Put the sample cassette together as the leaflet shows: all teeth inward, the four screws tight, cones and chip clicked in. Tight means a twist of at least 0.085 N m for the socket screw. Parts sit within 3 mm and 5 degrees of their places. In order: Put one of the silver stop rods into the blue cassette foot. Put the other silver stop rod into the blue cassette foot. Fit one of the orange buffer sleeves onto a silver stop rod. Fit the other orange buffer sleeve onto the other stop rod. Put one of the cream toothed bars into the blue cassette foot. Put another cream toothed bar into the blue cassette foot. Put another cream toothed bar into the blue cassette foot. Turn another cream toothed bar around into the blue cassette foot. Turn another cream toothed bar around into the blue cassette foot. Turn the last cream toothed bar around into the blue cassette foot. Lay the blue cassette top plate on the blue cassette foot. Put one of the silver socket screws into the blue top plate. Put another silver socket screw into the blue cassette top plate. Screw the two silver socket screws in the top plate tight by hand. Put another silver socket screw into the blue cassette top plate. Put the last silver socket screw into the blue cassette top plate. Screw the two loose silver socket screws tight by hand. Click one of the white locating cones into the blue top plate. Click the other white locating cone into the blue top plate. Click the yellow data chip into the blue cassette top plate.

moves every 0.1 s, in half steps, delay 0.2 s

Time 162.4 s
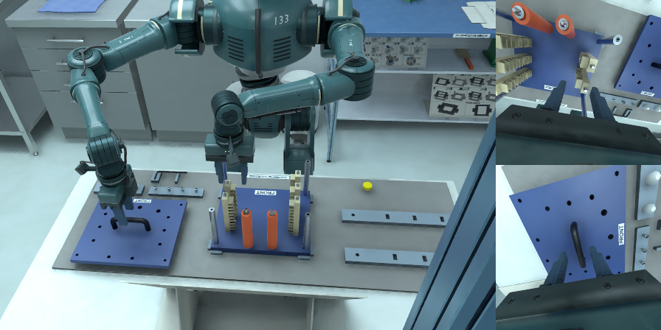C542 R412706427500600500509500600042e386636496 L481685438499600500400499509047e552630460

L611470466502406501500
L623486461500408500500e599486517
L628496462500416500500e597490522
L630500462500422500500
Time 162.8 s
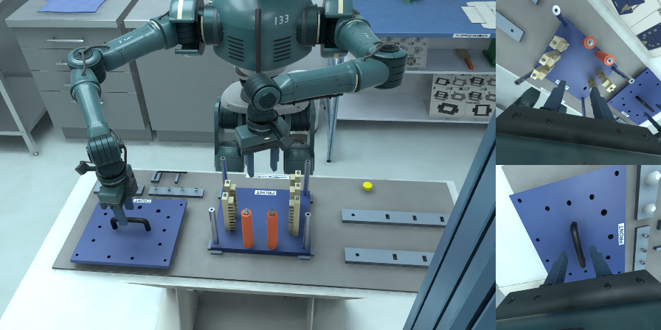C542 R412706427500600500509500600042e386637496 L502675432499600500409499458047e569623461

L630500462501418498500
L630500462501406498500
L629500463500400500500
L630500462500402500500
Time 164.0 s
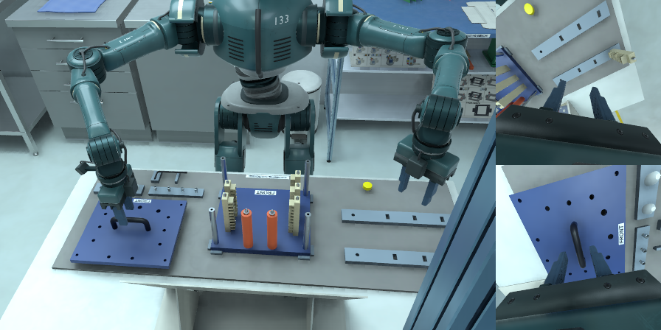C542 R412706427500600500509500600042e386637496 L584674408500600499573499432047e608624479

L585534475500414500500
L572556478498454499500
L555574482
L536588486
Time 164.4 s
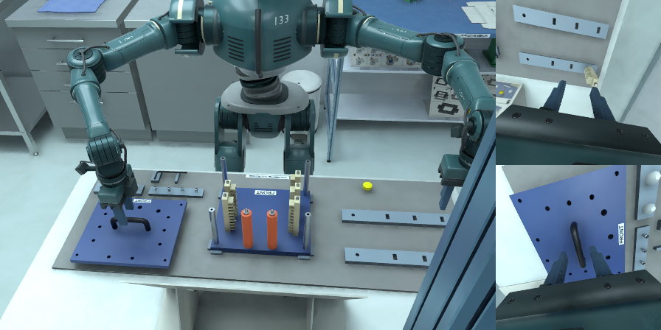C542 R412706427500600500509500600042e386637496 L604679402500600500599500488047e606626477

L519586493
L507572498
L501548498
L498528499
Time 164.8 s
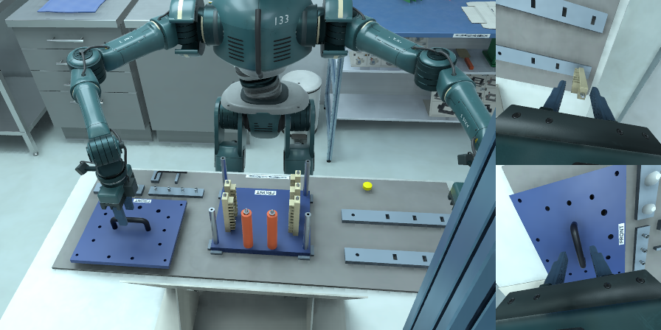C542 R412706427500600500509500600042e386637496 L611697400501600500599499490047e603634475

L498512499
hold
L500502500
hold
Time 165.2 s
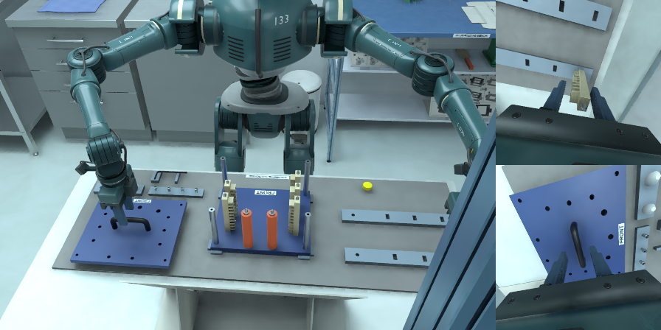C542 R412706427500600500509500600042e386637496 L611702400501600500599499490047e602637474

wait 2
L500502500
L500504500500500500460
L500504500500500500460
L500502500500500500460
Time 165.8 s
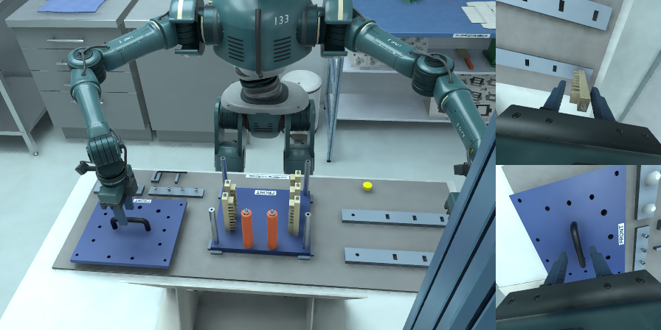C542 R412706427500600500509500600042e386637496 L611702400501600500599499490047e602637474

L500500500500500500467
hold
hold
hold
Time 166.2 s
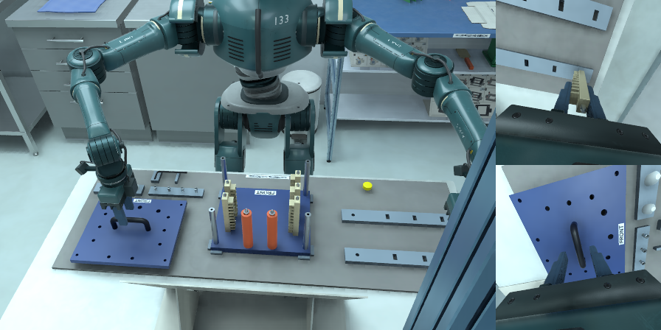C542 R412706427500600500509500600042e386637496 L611703400501600500599499489026e602638474

hold
L500488500
L500472500
L496452502
L486442507
L467440514
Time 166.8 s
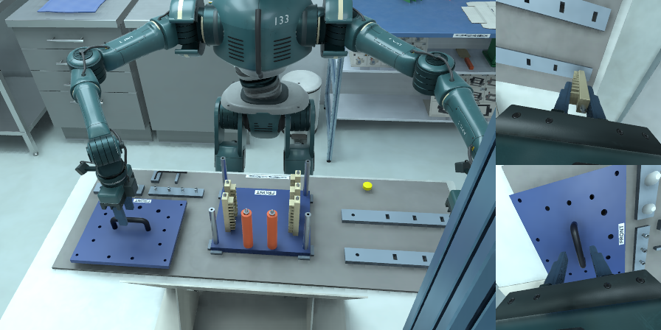C542 R412706427500600500509500600042e386637496 L611699400501600500599499490026e603636474

L446444520500508500500
L430452527502544501500
L419458530502582501500e518476518
L403460536500594500500e514474515
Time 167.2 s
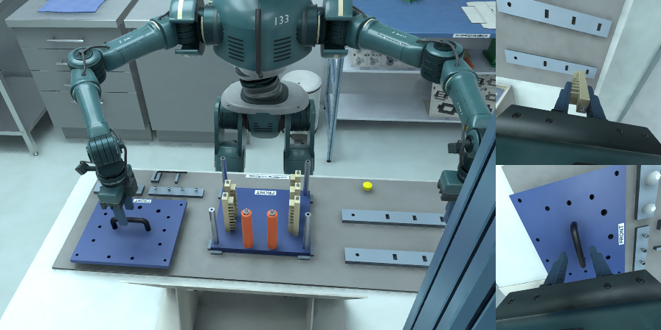C542 R412706427500600500509500600042e386637496 L603687403502600499599498484026e607631478

L391460541500588500500
L383458544500582500500
L380456545502582501500
L379456546502582501500
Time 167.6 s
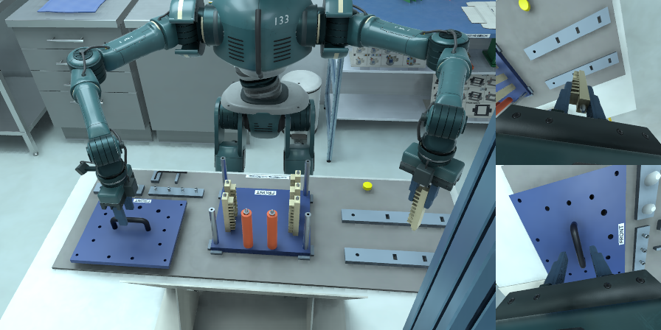C542 R412706427500600500509500600042e386637496 L582679411501600499570498428026e610626481

L379458546502584501500
L379458546500584500500
L377456545500582500500
L377456545500582500500e444470467
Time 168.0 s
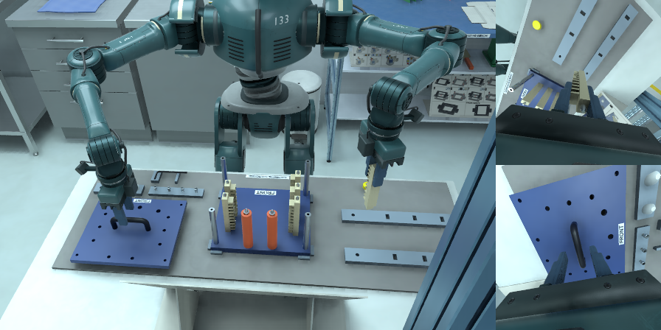C542 R412706427500600500509500600042e386637496 L557670420500600499517499401026e607622478

L379458546502584501500
L380466547502590501500
L382476546500596500500
L380494545500588500500
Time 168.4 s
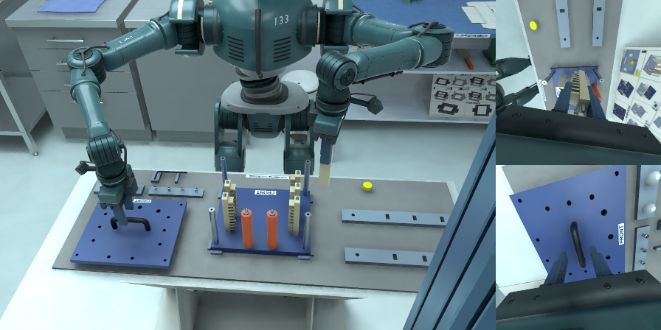C542 R412706427500600500509500600042e386637496 L531661430499600499457499410026e596617472

L380512545500576500500
L383536544502568501500
L390552542502568501500
L398568539500576500500e418526482
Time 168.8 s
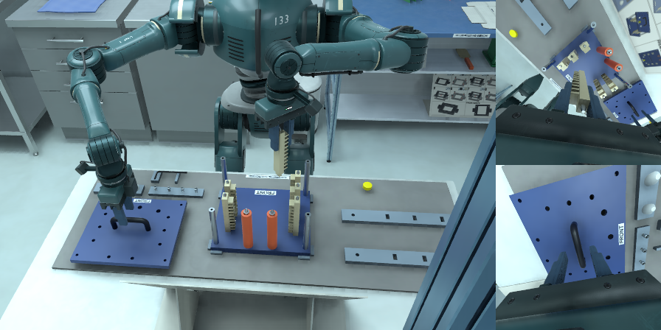C542 R412706427500600500509500600042e386637496 L506661439499600499413499451026e579616465

L406576535500580500500
L424578530500558500500
L444576523499530502500
L467566511499510502500
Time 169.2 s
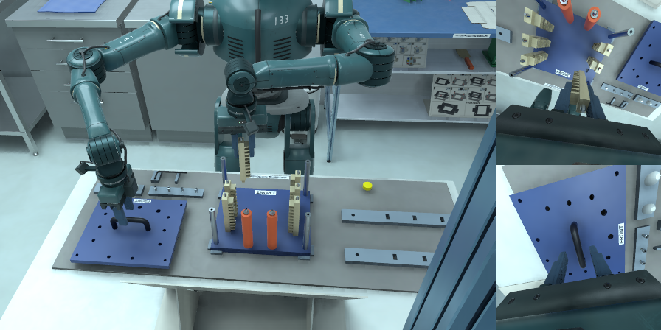C542 R412706427500600500509500600042e386637496 L486676448500600501400500503026e562622461

L485554505
L496536502
L500520500
hold
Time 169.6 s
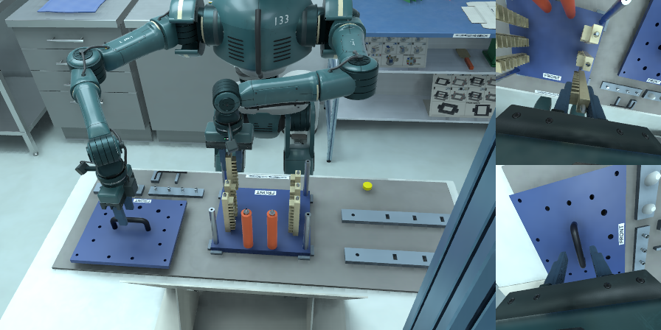C542 R412706427500600500509500600042e386637496 L479689450499600500401499511026e554629460

L500502500
L500500500
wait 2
L503512500
L503526500
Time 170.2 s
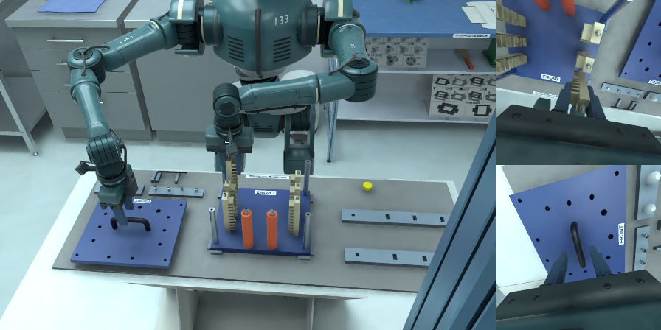C542 R412706427500600500509500600042e386637496 L479690450499600500401499511026e554630460

L502536501
L500534500
L498528499
L500524500
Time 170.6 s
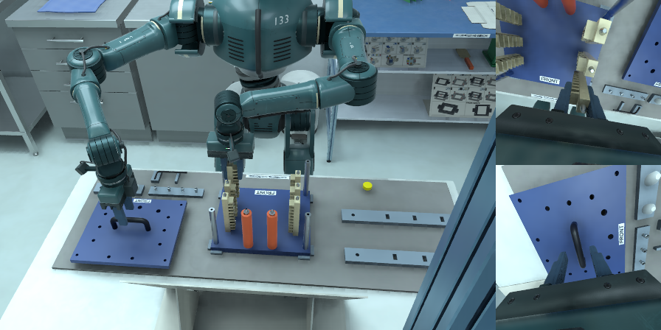C542 R412706427500600500509500600042e386637496 L480696450499600500401499510026e554633460

L500520500
L501516498
L500510500
hold
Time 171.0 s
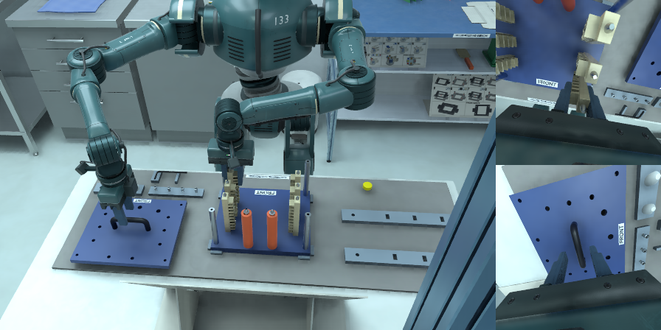C542 R412706427500600500509500600042e386637496 L479701450499600500401499511026e554636460

hold
L500502500500500500518
hold
hold
hold
